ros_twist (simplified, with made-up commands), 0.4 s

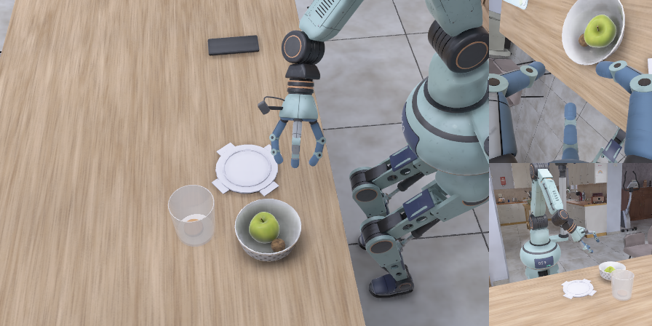R 391 241 951, 14 69 -71, -15 -70 -70, 70, tips 0 -43 147, 37 22 147, -37 21 147. Camera 538 1136 2040, -2 -64 -77, -100 8 -4

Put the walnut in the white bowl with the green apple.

finished: true
